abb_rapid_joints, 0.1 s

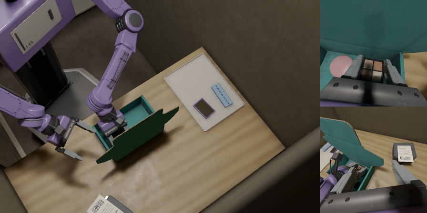R joints 162 16 3 137 -20 26 160, 513 -198 239, 75 25 -61, 31 -95 0, 94. L joints 56 11 101 88 -6 82 40, 572 -80 69, 66 -19 -72, -27 -96 0, 57. Torso joints 832. Base. Camera 889 -327 1527, -19 29 -94, 78 63 4
T_ROB_R: MoveAbsJ [162.5,16.3,3.2,136.8,-19.8,26.2,160.2], vmax, fine, tool0;
T_ROB_R: g_MoveTo 94.0;
T_ROB_L: MoveAbsJ [55.7,10.8,100.7,87.6,-5.7,82.0,40.5], vmax, fine, tool0;
T_ROB_L: g_MoveTo 57.4;
Set_torso [831.7];
Set_base [0.0,0.0,0.0];

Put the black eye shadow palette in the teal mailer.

T_ROB_R: MoveAbsJ [162.5,16.3,3.2,136.8,-19.8,26.2,160.1], vmax, fine, tool0;
T_ROB_L: MoveAbsJ [52.5,9.2,100.1,81.6,-6.4,75.2,42.8], vmax, fine, tool0;
T_ROB_L: g_MoveTo 54.4;
Set_base [-0.1,0.0,0.0];
